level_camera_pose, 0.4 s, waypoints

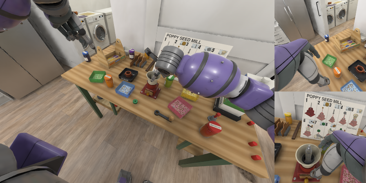R 114 330 394, -26 92 28, 73 0 68, 72, tips 15 3 124, 24 89 126, 6 90 125, -10 40 66. L -198 144 371, 21 94 27, 77 1 -64, 44, tips 15 -6 124, 15 -87 125, 6 -43 74, -10 -40 66. Base. Head 18 49. Camera 501, 0 76 65, 100 0 0
R528582349474592528573500568072t500500500i500500500m500500500r500500500 L451536343521594527577501436044t500500500i500500500m500500500r500500500 B500500500 E500500

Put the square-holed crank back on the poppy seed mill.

R529608316498600501558501582063t500504500i500497499m500496499 Lr500499500
